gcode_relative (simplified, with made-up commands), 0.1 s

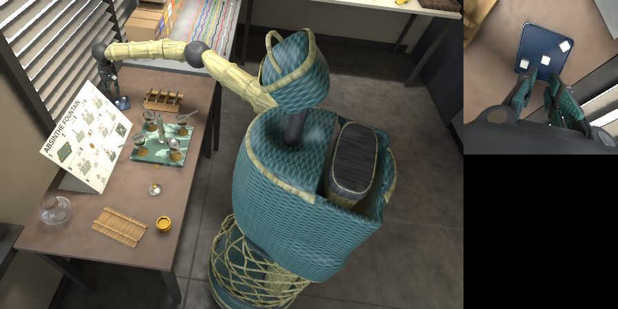R 1028 -305 830, 1 0 -100, 67 75 1, 25. Base. Camera 34 593 1869, 19 -59 -78, -92 -39 7

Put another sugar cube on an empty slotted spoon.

G91 G1 X-3.9 Y4.7 Z-7.0 A0.0 B0.0 C1.0 S24.7
